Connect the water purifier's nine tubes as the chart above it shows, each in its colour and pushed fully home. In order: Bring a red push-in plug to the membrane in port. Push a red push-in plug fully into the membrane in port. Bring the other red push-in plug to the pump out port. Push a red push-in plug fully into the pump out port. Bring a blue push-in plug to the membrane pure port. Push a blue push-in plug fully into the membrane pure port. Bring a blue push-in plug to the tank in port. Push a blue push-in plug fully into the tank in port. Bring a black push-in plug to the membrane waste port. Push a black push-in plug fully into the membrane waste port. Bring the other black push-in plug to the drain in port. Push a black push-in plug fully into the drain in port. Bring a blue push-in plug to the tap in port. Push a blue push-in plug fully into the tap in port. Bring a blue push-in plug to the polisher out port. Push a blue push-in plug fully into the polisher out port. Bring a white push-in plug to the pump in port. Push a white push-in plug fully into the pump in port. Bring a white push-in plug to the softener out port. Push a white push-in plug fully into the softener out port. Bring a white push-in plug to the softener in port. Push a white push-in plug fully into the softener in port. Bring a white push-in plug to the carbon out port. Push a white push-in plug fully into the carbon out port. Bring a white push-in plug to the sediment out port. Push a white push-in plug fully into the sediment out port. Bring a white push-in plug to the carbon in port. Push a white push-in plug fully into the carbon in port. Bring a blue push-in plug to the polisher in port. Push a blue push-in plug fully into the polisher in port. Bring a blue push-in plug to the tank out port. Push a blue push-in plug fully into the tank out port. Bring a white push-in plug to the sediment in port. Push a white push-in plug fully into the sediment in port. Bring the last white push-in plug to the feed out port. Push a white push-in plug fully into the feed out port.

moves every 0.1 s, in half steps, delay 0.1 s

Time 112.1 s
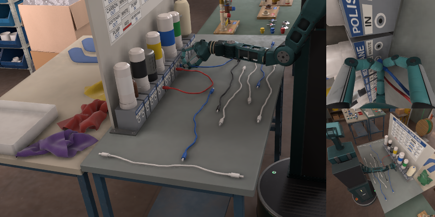C530 R501705693416554505541570441006t500496630i513507637m487508638e610680640

Rm517491487
hold
Ri490495493m510495493
Rt500501500i499499499m501499499
R497500501t500499500i501500500m499500500
Rt500498500i502501500m499501500
Rt500496500i502501500m498501500
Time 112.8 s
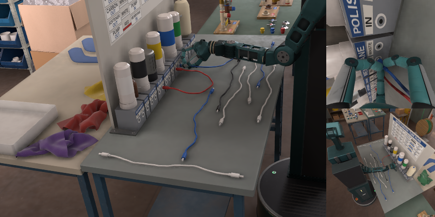C530 R501705693416553505541570441007t500496630i513508638m486508638e610680640

Rt500496500i502501500m497502500
Rt500490502i505503499m495503499
Rt500490504i504502499m497502499
R502500497501500503500t500491505i502501499m499501499
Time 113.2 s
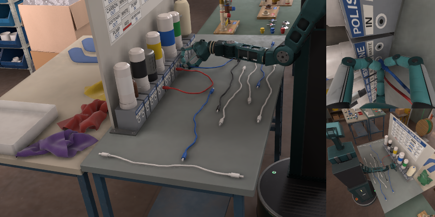C530 R501705693416553505541570441015t500491631i516509637m483510638e609680640

R507502492502498508500t500494504
R511506493505498512500t500496503
R513508494505500515500
R512504495505502512500
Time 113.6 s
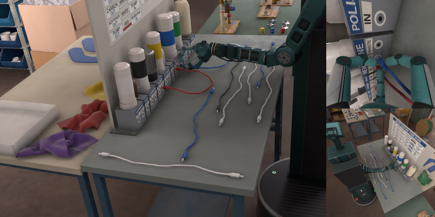C530 R502705692414550505539572443024t500481636i518511637m482511637e611681639

R507500500503502507500
hold
hold
hold
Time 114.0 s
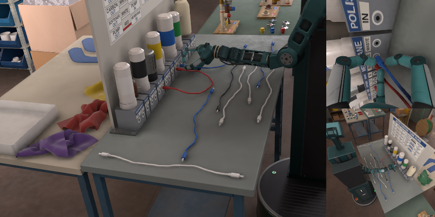C530 R504706691410544507533576444025t500480637i518511637m482510637e613682638

hold
R500498500
hold
R499498502
hold
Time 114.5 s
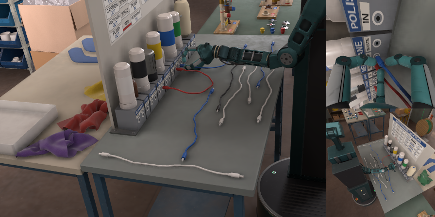C530 R504705691411544507533576444025t500480637i518511637m482510637e613682638

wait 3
Rt500505500i496497500m505497500
hold
Rt500505500i496497500
Rt500504500i495497500m505497500
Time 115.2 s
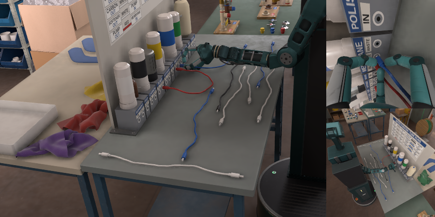C530 R503705692411544507533576444018t500484637i516509637m485509637e612682638

Rt500504500m505497500
Rt500504500i495497500
Rt500501498i497498497m503498497
Rt500505495i490494492m510494491
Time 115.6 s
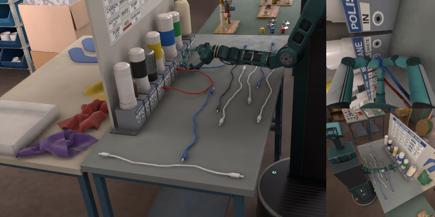C530 R503705692411544507533576444009t500489637i512507638m488507638e613682638

Rt500511491i482490484m518490484
Rt500514491i479488482m521488481
Rt500514490i478487480m522487479
hold
R496500500t500513491i479488481m521488481
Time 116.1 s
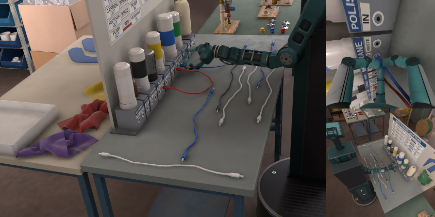C530 R504705692411544507533576444008t500490635i512507638m489507638e613682638

R492500502t500512492i481489483m520489483
R486498503t500511493i482489484m519489484
R483498506t500510494i482490485m518490485
R480498507t500509494
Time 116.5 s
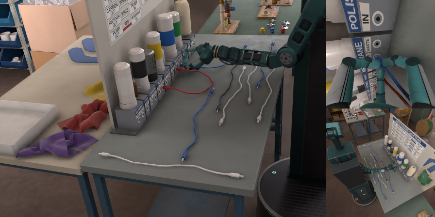C530 R503705692411544507533576444008t500491634i512507638m488507638e612681639

R477498507t500508495i483490486m517490486
R474498508
hold
Rt500509495i482490485m518489485
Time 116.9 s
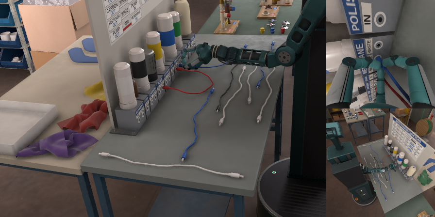C530 R502705692410544507533576444007t500491633i512507638m488507638e610680640

Ri481489484m519489484
Rm520489483
Rt500510494
hold
R495496501t500505497i489494492m511494492
R513490494502498501500t500499500i499500500m501500500
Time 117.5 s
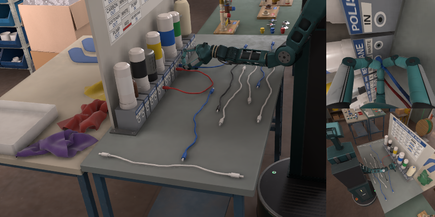C530 R502705692411544507533576444008t500491633i512507638m488507638e610680640

R534478485507496500500i501500500m499500500
R553460481513492498500t500497500i501501499m498501499
R552454487526488495500t500495501i502501498m495503500
R529464499544480489500t500492502i504502498m495503499
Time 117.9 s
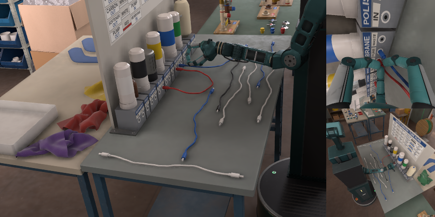C530 R509700690411545506536579451010t500490633i513508638m488507637e617683636

R507478509554474483500t500493502
R496486514560470482500t500495502
R499490513560470482500
R503490511560470482500
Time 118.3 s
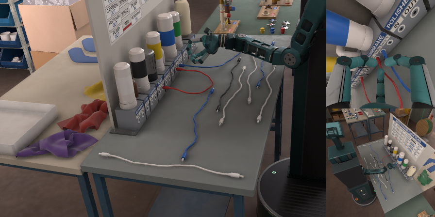C530 R511695691415552509552585494021t500482636i517510636m483510637e617683638

R506492510560470482500t500499501
R503494514558468481500
R501498514558468481500
R501498514557468483500
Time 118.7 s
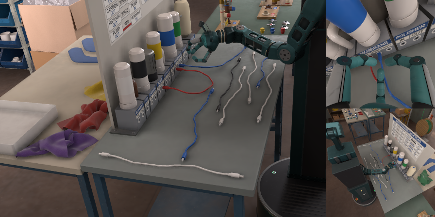C530 R512694694420558515558570542022t500481637i517510636m483510637e614680644

R505500515557466483500
R507500516557466483500
R507500516555466482500
R508500518555464482500
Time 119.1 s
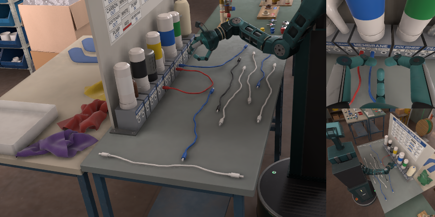C530 R513694697423560522550536578022t500481637i517510636m483510637e610677650

R509502520555464482500
R509504520555464482500
R510502522553462481500
R509500524553462481500
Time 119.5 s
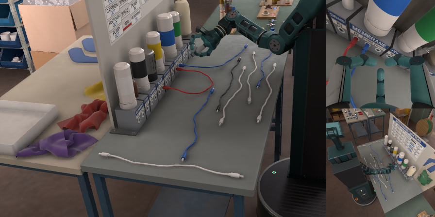C530 R515695702424560526528494596022t500481637i517510636m483510637e607673655

R510500527553462481500
R510500527553462481500
R510498529553462478500
R510498529553462478500
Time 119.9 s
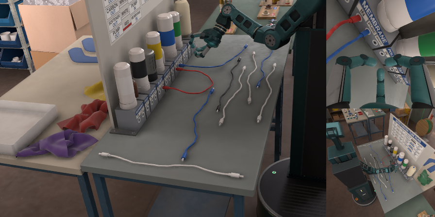C530 R517695708425560528498455589022t500481637i517510636m483510637e603669659

R511496528551460477500
R514500527549460476500
R515498525548460475500
R517500522547458472500
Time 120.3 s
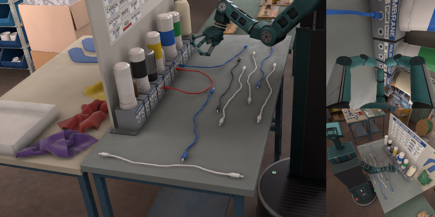C530 R520695714427562529465429561022t500481637i517510636m483510637e599666661

R521502519543456470500
R525504517543456467500
R530506513540458463500
R533506511537458461500
